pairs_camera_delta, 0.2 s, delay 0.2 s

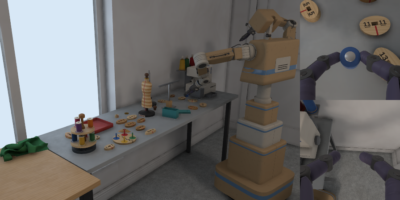R 857 -562 2613, -55 54 64, 64 -22 74, 28, tips 0 -23 146, 0 22 147. L 305 -44 2313, -50 52 69, 71 -21 67, 25, tips 0 21 146, 0 -20 146. Base. Camera 721, 0 -95 -30

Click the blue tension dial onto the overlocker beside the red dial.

R: position x=+0 y=+0 z=+0 grip=+1 thumb thumb_x=+0 thumb_y=+0 thumb_z=+1 index index_x=+0 index_y=+0 index_z=+0 | L: position x=+29 y=-89 z=+17 rotation rx=+0.1 ry=+8.8 rz=+2.8 grip=-15 thumb thumb_x=+0 thumb_y=-21 thumb_z=-9 index index_x=+0 index_y=+30 index_z=-15 | base forward=+0 left=+0 turn_left=+0.0
